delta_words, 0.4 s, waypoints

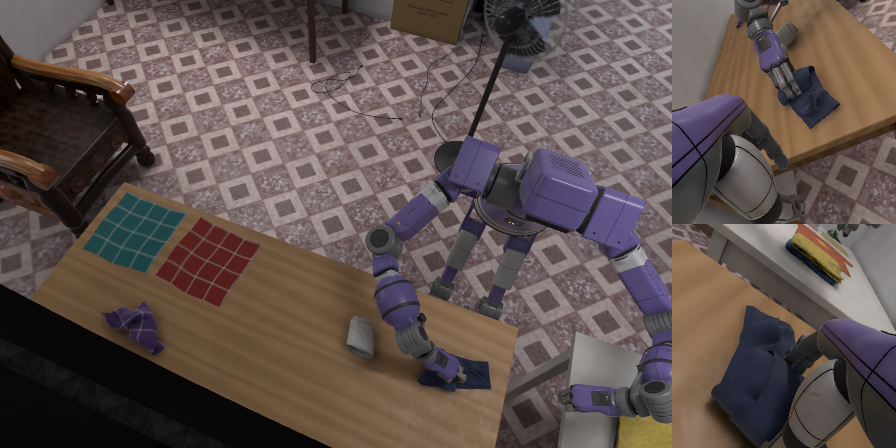R 335 1363 318, 8 100 -4, 90 -9 -43, 87, tips 15 -5 125, 23 98 125, 7 97 125, -10 40 66. L 633 1232 210, 0 100 1, 98 0 -18, 17, tips 15 -24 124, 15 -69 125, 7 -44 74, -10 -40 66. Base. Camera 2184, 1 86 52, 100 -1 0

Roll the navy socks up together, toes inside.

R left 3 away 1 tipaway 0 close 23t500511500i500488500m500487500r500500500 L right 0t500501500i500500500m500499500r500500500 B500500500
